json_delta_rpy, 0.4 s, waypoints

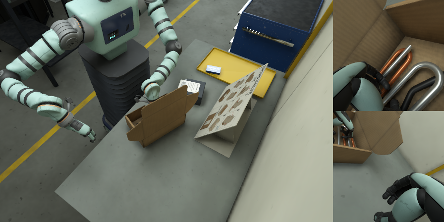R 386 -437 982, -1 0 -100, 94 34 -1, 25, tips 12 20 105, 18 58 105, 3 59 105. L 470 -124 834, -8 3 -100, -93 35 9, 14, tips 15 -18 91, 15 -53 92, 6 -37 55. Base. Camera 918 -514 1773, -40 42 -81, 71 70 1

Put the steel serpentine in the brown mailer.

{"right": {"position": {"x": 0.0, "y": -0.1, "z": 0.0}, "thumb": {"thumb_x": 0.1, "thumb_y": -0.1, "thumb_z": 0.0}, "index": {"index_x": 0.0, "index_y": -0.2, "index_z": 0.2}, "middle": {"middle_x": 0.0, "middle_y": 0.1, "middle_z": 0.0}}, "left": {"position": {"x": 0.4, "y": 0.0, "z": 35.4}, "grip": 0.21, "thumb": {"thumb_x": -0.5, "thumb_y": -0.7, "thumb_z": 0.0}, "index": {"index_x": -0.8, "index_y": -6.4, "index_z": 0.0}, "middle": {"middle_x": 0.0, "middle_y": 0.1, "middle_z": 6.1}}}
